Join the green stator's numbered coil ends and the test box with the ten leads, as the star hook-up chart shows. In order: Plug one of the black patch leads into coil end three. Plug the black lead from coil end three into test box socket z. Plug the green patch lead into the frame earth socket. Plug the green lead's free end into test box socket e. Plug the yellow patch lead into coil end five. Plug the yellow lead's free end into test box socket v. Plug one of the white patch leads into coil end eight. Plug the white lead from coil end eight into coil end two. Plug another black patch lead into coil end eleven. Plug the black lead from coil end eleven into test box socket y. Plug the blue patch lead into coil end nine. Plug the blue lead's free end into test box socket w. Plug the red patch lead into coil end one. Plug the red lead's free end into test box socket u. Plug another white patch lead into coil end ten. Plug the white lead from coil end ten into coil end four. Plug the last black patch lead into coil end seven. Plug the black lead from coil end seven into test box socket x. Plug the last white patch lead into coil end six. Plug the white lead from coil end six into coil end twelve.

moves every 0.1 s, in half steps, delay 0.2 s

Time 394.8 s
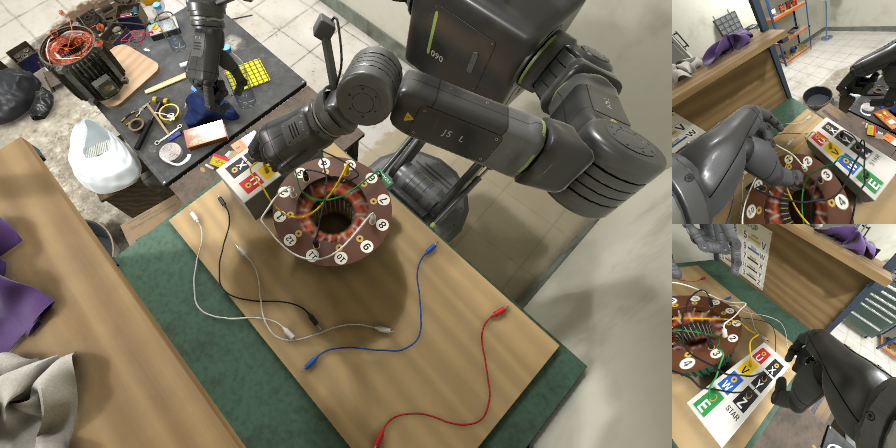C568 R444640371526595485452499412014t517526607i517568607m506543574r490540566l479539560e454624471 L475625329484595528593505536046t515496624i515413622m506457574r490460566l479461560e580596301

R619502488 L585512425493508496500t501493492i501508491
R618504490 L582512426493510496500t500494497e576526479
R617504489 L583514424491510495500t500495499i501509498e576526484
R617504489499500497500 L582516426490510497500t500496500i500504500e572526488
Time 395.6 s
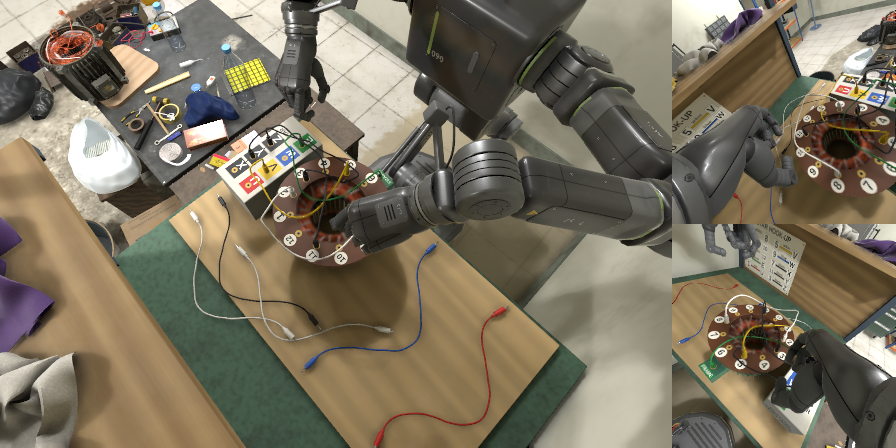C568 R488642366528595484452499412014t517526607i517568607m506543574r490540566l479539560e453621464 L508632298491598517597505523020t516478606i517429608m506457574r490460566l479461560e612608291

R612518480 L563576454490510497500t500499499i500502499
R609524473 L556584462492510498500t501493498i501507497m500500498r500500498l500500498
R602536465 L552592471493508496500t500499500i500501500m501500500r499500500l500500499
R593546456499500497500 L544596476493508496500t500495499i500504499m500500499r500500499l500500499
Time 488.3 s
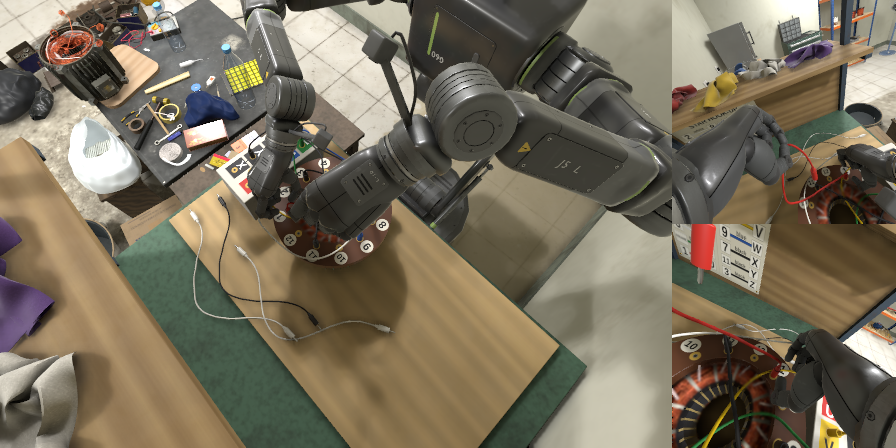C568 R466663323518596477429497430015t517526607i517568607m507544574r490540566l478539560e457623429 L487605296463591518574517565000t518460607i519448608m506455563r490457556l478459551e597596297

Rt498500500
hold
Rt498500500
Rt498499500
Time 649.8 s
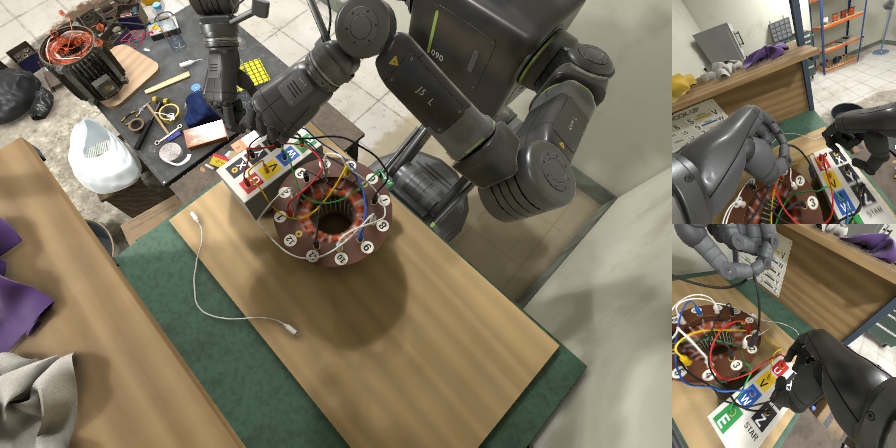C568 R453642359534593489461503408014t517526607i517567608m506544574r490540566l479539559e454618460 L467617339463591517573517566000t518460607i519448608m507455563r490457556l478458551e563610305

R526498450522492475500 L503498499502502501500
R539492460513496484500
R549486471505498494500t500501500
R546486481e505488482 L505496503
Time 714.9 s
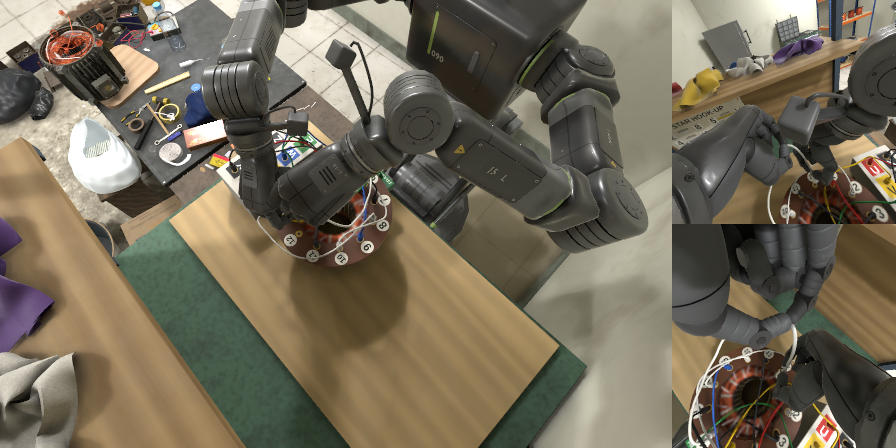C568 R477640312544589509462528412002t517533606i519557608m507544574r490540567l479539559e472606406 L478614304463591518574518565000t518461607i519449608m507455563r490457556l478458551e583611295

Rt501505497i502494496m500500499r500501498l500500499
Rt502512493i503488491m500500497r500500497l501500497
Rt502516490i503484488r500500497
Rm500500497r500500497l501501497
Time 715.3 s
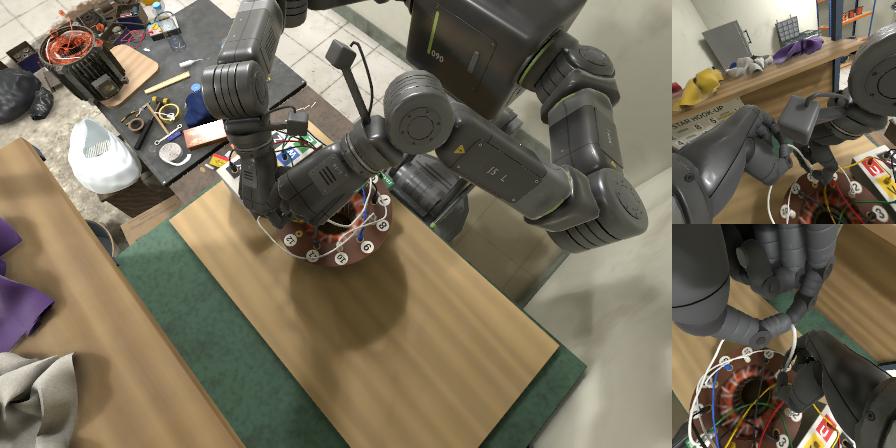C568 R477640312544589509462528412001t518534607i519556609m507544573r490540565l479539558e472606406 L478614304463591518574518565000t518461607i519449608m507455563r490457556l478458551e583611295

Rt502518489i504483488m500500497r500500497l501500498
Rm500500497r500500497l500500498
Rm500500497r500500497l500500498
hold
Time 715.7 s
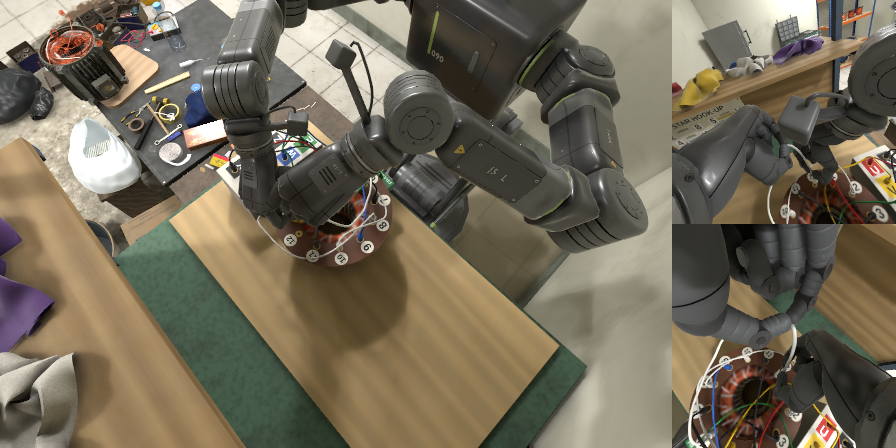C568 R477640312544589509462528412001t518534607i519556609m507544570r490540562l479539555e472606406 L478614304463591518574518565000t518461607i519449608m507455563r490457556l478458551e583611295

R501498503499500502500m500500497r500500497l500501498 L503500504
R499504502490504511500 L512512507498500499500
R497510501481506519500m500500497r500501498l500501498 L525526509
R496516503475508525500 L534538509
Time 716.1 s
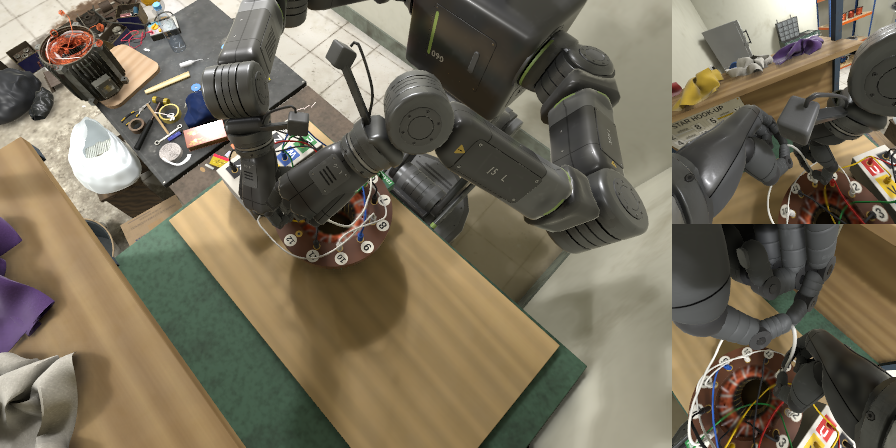C568 R477640311543590509461527412001t518534607i519556609m507544566r491540559l479540553e472606406 L478615304463591517574518565000t518461607i519449608m507455563r490457556l478458551e583611295

R497524501474506527500m500501497r499501499l500501499 L530544507
R495546497481504519500e483506525 L515558501501500498500
R492566494489502512500 L500572496
R491572495495502504500r500501499 L493574496
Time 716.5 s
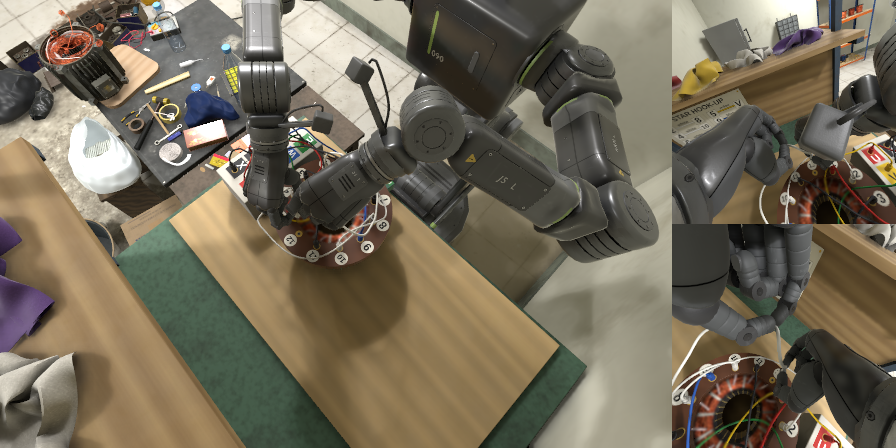C568 R475645310526596491454505411001t518534607i519556609m507545563r490541557l478541551e467606414 L484623305463591517574518565000t518461607i519449608m507455563r490457556l478458551e589615292

R494562499 L496562498
R499534502 L499534502
R503510504 L502510505
Rr500502499 L502498505
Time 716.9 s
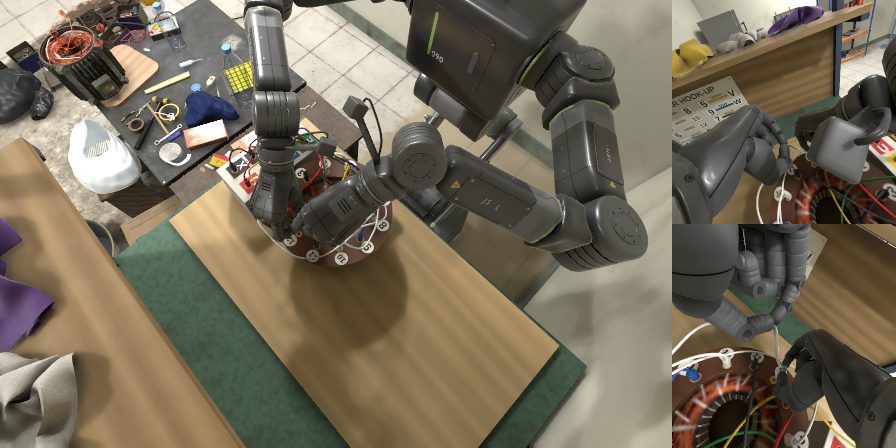C568 R473659309524596488453501412002t518534607i519556609m507545562r490542556l478541551e464611416 L483637304464592517574517565000t518461607i519449608m507455563r490457556l478458551e591623290

hold
hold
hold
hold
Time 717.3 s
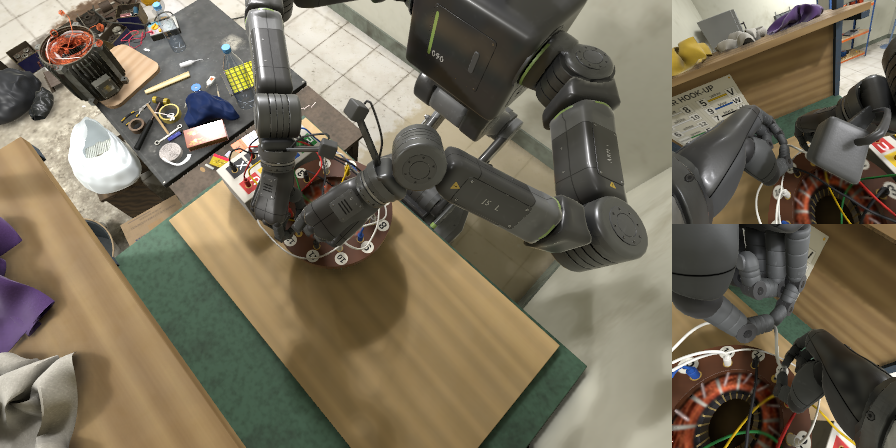C568 R474660309523596488453501412002t518534607i519556609m507545562r490543556l478541551e464612416 L483638304464592517574517565000t518461607i519449608m507455563r490457556l478458551e591624290

R499498502 L498498504
hold
hold
hold
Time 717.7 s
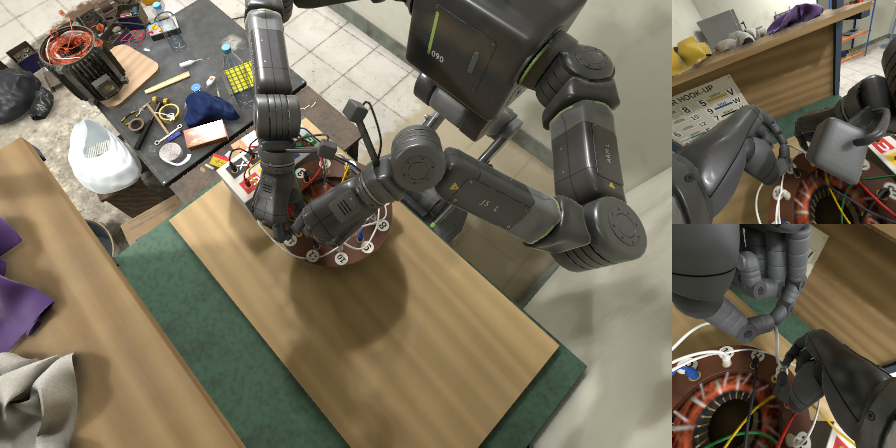C568 R473660309524596488453501412002t518534607i519556609m507545562r490543556l478541551e464612415 L483638304464592517574517565000t518461607i519449608m507455563r490457556l478458551e591624290

R502504501502500496500 L502508501
R504512502505500494500 L504520502
R503516504 L504526502e508510497
R501514503 L501522503e505506498
R498508504 L501512503
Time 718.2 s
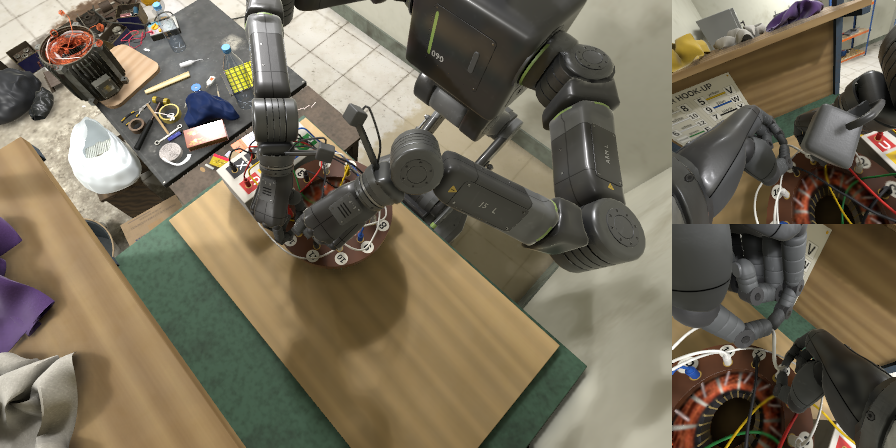C568 R474662309526596491454504412002t518534607i519556609m507545562r490543556l478541551e464613415 L483641304464592517574517565000t518461607i519449608m507455563r490457556l478458551e592625290

hold
hold
hold
R501506503t502521486i505480486
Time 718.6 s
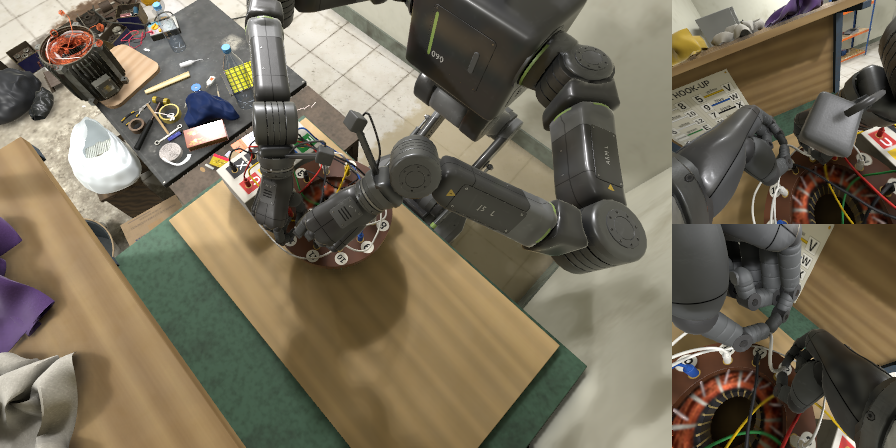C568 R474663309526596491454504412002t518534607i519555608m507545562r490543556l478541551e464614414 L483643304464592517574517565000t518461607i519449608m507455563r490457556l478458551e592626290

R501512503t503527480i506476480
R500516504i506475479
R502516505t503528479
R502520505i506474479
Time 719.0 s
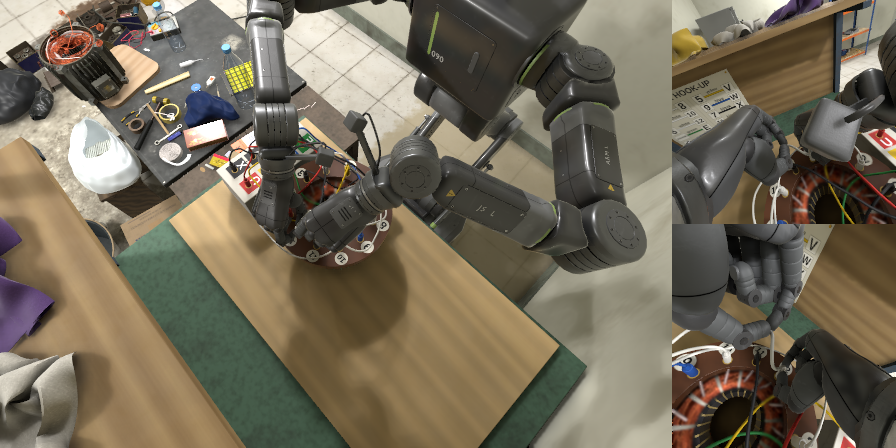C568 R474664309526596490454504412002t518534607i519556609m507545562r490543556l478541551e464615414 L483643304464592517574517565000t518461607i519449608m507455563r490457556l478458551e592626290

R502524505
Re500502500
hold
R502518505
